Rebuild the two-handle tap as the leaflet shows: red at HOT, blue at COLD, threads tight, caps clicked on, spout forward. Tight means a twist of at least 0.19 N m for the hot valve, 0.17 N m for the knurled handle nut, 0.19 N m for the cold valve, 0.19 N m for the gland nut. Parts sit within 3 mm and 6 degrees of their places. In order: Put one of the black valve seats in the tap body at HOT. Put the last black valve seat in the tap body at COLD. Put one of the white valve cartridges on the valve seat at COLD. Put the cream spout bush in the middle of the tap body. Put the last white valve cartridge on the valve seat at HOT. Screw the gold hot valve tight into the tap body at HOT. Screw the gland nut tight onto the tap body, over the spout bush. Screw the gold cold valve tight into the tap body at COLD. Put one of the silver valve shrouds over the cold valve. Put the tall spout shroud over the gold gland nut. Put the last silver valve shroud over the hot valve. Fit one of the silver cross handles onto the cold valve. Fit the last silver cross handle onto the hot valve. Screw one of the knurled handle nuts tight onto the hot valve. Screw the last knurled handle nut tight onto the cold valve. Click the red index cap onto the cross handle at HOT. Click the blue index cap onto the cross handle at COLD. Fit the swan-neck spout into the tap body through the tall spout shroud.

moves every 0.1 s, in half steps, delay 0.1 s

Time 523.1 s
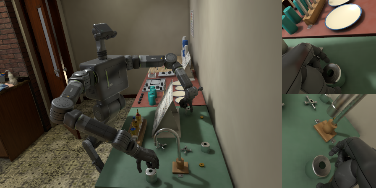C521 R489668433501600500598499519046t515505624i515588625m506544574r490540566l479539559e399587446 L572677593518598509545500411040t515491624i515415625m506456574r490460566l479461560e546584619

Lt500496500i500503500
Lt500494500i500505500
Lt500494500i500505500
Lt500496500i500505500
Lt500497500i500505500
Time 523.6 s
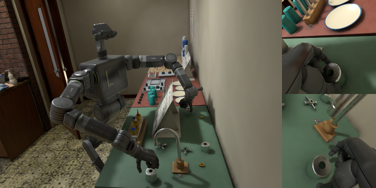C521 R489668433501600500598499519046t515505624i515588625m506544574r490540566l479539559e399587446 L572677593518598509545500411032t515485624i515420625m506456574r490460566l479461560e546584619

Lt500497500i500505500
Lt500496500i500501500
Li500503500r500500499
Lt501490499i501510499m500500498r500500497l500500498
Lt501485497i501517497m500500497
Lt501484497i502517497m500500497r500500497l501500497
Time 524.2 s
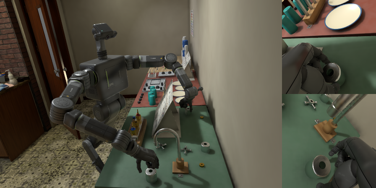C521 R489668433501600500598499519046t515505624i515588625m506544574r490540566l479539559e399587446 L572677593518598509545500411027t515483624i515424625m506456572r491460564l479461558e546584619

Lt501482497i502519496m500500497r500500497
Lm500500497l501499497
Lm500500497r500500497
Lm500500497l500500498
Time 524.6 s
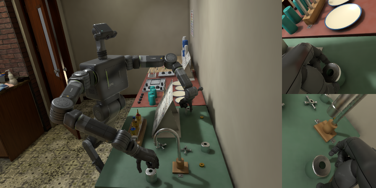C521 R489668433501600500598499519046t515505624i515588625m506544574r490540566l479539559e399587446 L572677593518598509545500411027t515482624i515425625m507456568r491460561l480460555e546584619

L499492502m500500497r499500497l500500498
L497462500
L497426497500502500500m500500497r500499498l500499498
L495400493500504500500
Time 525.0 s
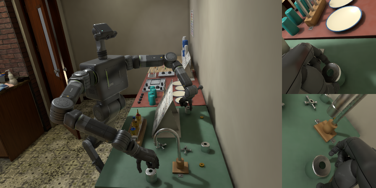C521 R489668433501600500598499519046t515505624i515588625m506544574r490540566l479539559e399587446 L572672593518598509545500411027t515482624i515425625m507456566r490460558l479460553e546582620

L490390490500508500500
L487390484500514500500m500499499r499499499l500499499e496436512
L483394476502518501500
L478396467502522501500
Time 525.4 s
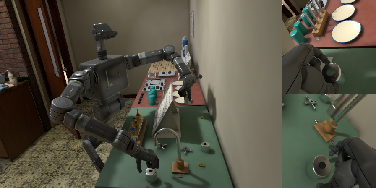C521 R489668433501600500598499519046t515505624i515588625m506544574r490540566l479539559e399587446 L570649590519598507538499407027t515482624i515425625m507456563r490459557l479459552e545570625

L475402461500526500500r500499499l500499499
L470406458500532500500
L465412454500536500500
L462420449500538500500e486442470
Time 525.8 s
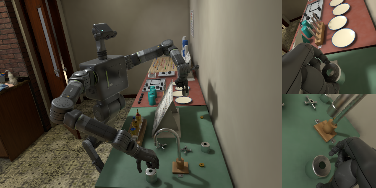C521 R489668433501600500598499519046t515505624i515588625m506544574r490540566l479539559e399587446 L564627580520598502514500401027t515482624i515425625m507455563r490458556l478458551e543556624

L457426445500542500500e481434464
L453432441500544500500e477436461
L450440444502546501500e472436462
L447448444500548500500e472442462
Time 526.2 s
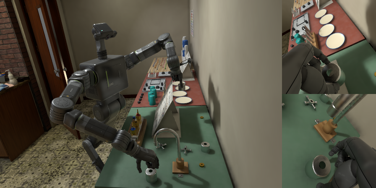C521 R489668433501600500598499519046t515505624i515588625m506544574r490540566l479539559e399587446 L555614569520598497487500401027t515482624i515425625m507455563r490458556l478458551e540546618

L444452442500548500500
L440458441500550500500
L440466444500550500500e466454465
L439470445499550502500e462452467
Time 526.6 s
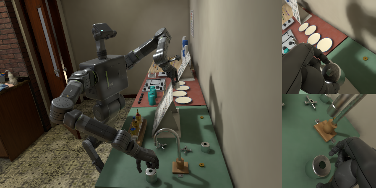C521 R489668433501600500598499519046t515505624i515588625m506544574r490540566l479539559e399587446 L542604554517598490448501414027t515482624i515425625m507455563r490458556l478458551e532533609

L434474444499552502500e471466469
L430480446499552502500e481480469
L431486449500552500500e482484468
L429490448500552500500e481488466
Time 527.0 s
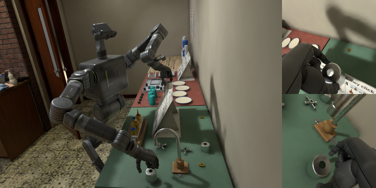C521 R489668433501600500598499519046t515505624i515588625m506544574r490540566l479539559e399587446 L529600544513598485423500436027t515482624i515425625m507455563r490458556l478458551e528528604

L428494449499552502500e482492468
L425498452499552502500
L424504454499550502500
L423512455500550500500e494512457
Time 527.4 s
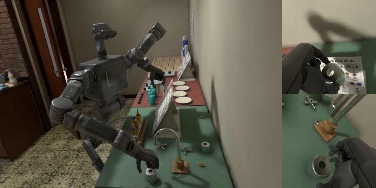C521 R489668433501600500598499519046t515505624i515588625m506544574r490540566l479539559e399587446 L511600531505598482404500473027t515482624i515425625m507455563r490458556l478458551e523526595

L422514457498550499500
L420520459499550502500
L420526459499548502500
L419534463499548502500
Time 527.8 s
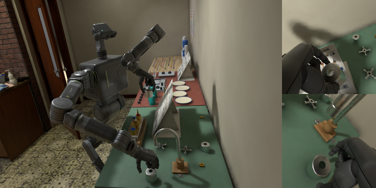C521 R489668433501600500598499519046t515505624i515588625m506544574r490540566l479539559e399587446 L494605522499598481400500509027t515482624i515425625m507455563r490458556l478458551e521529585

L421540464499546502500
L426550468499542502500
L429560470499540502500e489548437
L435574476500536500500e506586433
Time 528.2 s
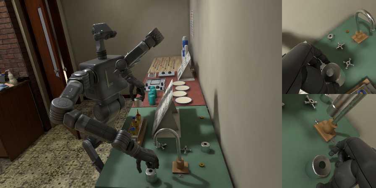C521 R489668433501600500598499519046t515505624i515588625m506544574r490540566l479539559e399587446 L478616514492598482408500540027t515482624i515425625m507455563r490458556l478458551e517535572

L445584482500530500500e516618436
L463592488497520500500e525638450
L480590496497512500500e521638468
L490576502e514614483
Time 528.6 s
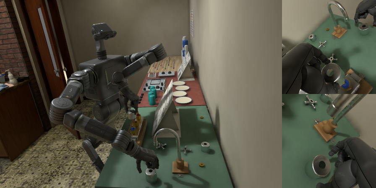C521 R489668432501600500598499519046t515505624i515588625m506544574r490540566l479539559e399587446 L469634511489598484416500554027t515482624i515425625m507455563r490458556l478458551e521562562

L497558503e509588492
L500544503e507574501
L500542503e503570503
L500538503e500556503
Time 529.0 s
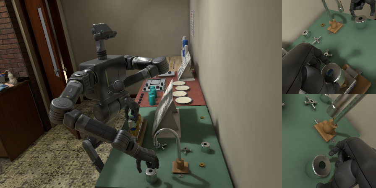C521 R489668433501600500598499519046t515505624i515588625m506544574r490540566l479539559e399587446 L469646511490598484416500554027t515482624i515425625m507455563r490458556l478458551e523579562

L500530503e500540503
L500514503e499524502
L499504504e500508500
hold
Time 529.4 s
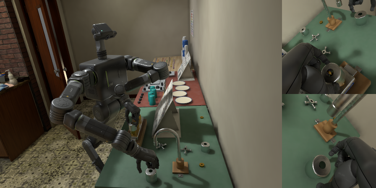C521 R489668433501600500598499519046t515505624i515588625m506544574r490540566l479539559e399587446 L469650511489598484416500554027t515482624i515425625m507455563r490458556l478458551e523585562

hold
hold
hold
L500496503
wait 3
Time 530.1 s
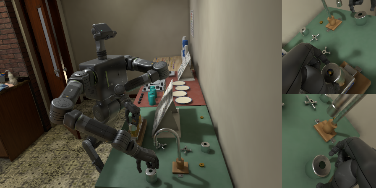C521 R489668433501600500598499519046t515505624i515588625m506544574r490540566l479539559e399587446 L469650511489598484416500554027t515482624i515425625m507455563r490458556l478458551e523584562

L500510503e499526504
L500522503e502544510
L502526504e501548511
L501522506e498540509
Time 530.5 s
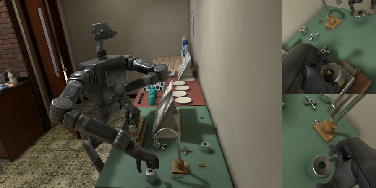C521 R489668433501600500598499519046t515505624i515588625m506544574r490540566l479539559e399586446 L469653511489598484416500554027t515482624i515425625m507455563r490458556l478458551e523589563

L499512504
Lt500482496r500499500
hold
L499498502
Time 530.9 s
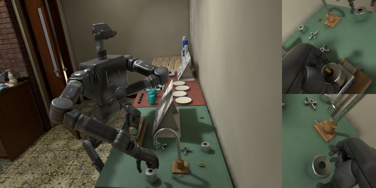C521 R489668433501600500598499519046t515505624i515588625m506544574r490540566l479539559e399587446 L469655511490598484416500554027t514482624i515425625m507455563r490457556l478458551e523594565

hold
L499500502e499510502
L499502502e499520504
L499504502e499524507
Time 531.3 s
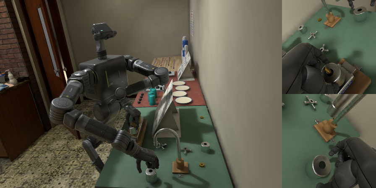C521 R489668432501600500598499519046t515505624i515588625m506544574r490540566l479539559e399587446 L469656511489598484416500554027t514482624i515425625m507455563r490457556l478458551e523595565

L500506503e499524507
L500504503e499522507
L500506503e498524509
L499504502e497522507
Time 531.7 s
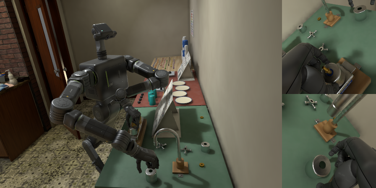C521 R489668433501600500598499519046t515505624i515588625m506544574r490540566l479539559e399587446 L469657511489598484416500554027t514482624i515425625m507455563r490457556l478458551e523600566

L500508503e497522507
L500508503e497516503
L500506503
hold
